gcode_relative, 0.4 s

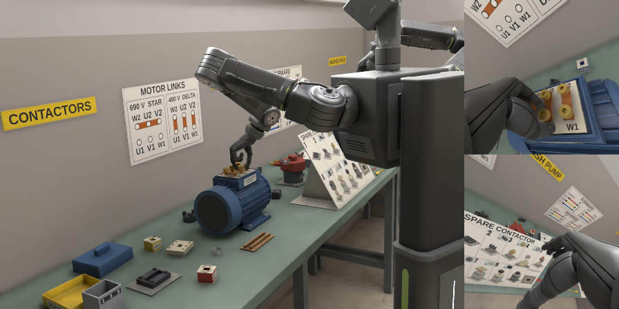R 383 -265 431, 0 0 -100, 100 0 0, 81, tips 13 -10 103, 18 89 104, 3 90 105, -11 90 102, -24 88 86. L 476 216 198, 0 -3 -100, -59 -80 2, 13, tips 13 -21 105, 13 -57 105, 5 -37 62, -8 -33 55, -18 -33 50. Base. Camera -809 971 599, 85 -48 -23, -50 -86 -7

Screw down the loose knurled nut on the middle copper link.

T1 G91 G1 X-0.4 Y-0.2 Z0.1
T2 G91 G1 X-1.0 Y3.1 Z2.6 A0.7 B-0.4 C11.8 S13.1
